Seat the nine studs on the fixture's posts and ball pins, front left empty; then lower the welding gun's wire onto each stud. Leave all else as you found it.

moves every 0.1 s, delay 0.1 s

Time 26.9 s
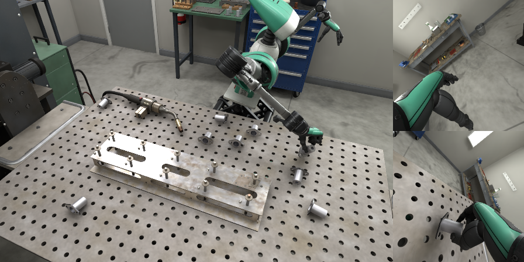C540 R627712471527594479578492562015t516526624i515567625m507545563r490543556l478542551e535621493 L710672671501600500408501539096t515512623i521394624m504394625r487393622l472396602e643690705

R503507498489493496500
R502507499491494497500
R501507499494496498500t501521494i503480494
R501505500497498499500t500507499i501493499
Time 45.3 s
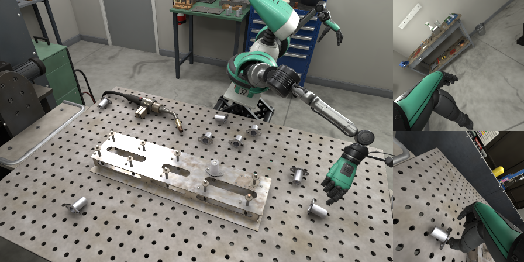C540 R619699398483598510449500414032t515514624i515579625m506543574r490540566l478539560e583631476 L710672671501600500408501539096t515512623i521394624m504394625r487393622l472396602e643690705

R500530501
R499517500
R500506500
hold
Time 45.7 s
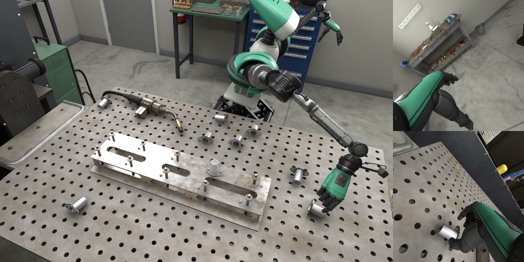C540 R619710398483598510449500414032t515514624i515579625m506543574r490540566l478539560e584635475 L711672671501600500408501539096t515512623i521394624m504394625r487393622l472396602e643690705

R500499500
R500500500
R500505500
R501512501
R501518502
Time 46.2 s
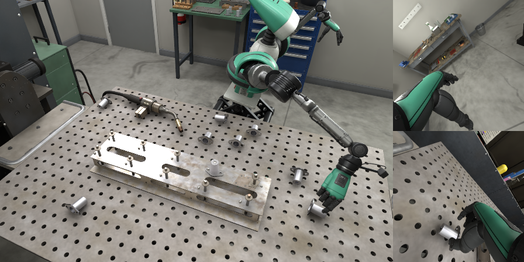C540 R619711398483598510449500414032t515514624i515579625m506543574r490540566l478539560e584636475 L710672671501600500408501539096t515512623i521394624m504394625r487393622l472396602e643690705

R502520502t500503500i500497500
R501519502t500505500i500495500
R500515501t500505500i500495500
R499511501t500504500i500495500
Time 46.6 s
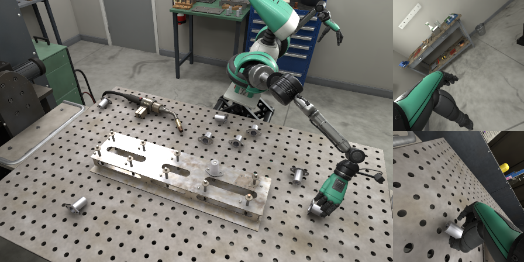C540 R620719399483598510449500414027t515518624i515576625m506543574r490540566l478539560e587639474 L711672671501600500408501539096t515512623i521394624m504394625r487393622l472396602e643690705

R499508500t500504500i500495500
Rt500504500i500495500
R500501500t500504500i500495500
Rt500504500i500495500
